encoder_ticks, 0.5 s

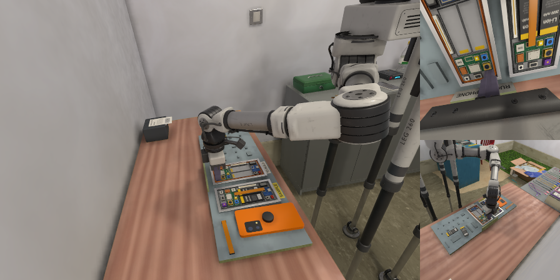R joints -61 93 102 109 92 78 132, 707 65 33, 1 0 -100, -1 100 0, 0. Torso joints 689. Base. Camera 750 642 544, -5 -85 -53, -99 12 -11
1350,3103,3205,3285,3090,2935,3552,0,689,0,0,2048

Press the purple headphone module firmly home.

1351,3106,3206,3284,3088,2934,3553,15,688,0,0,2048
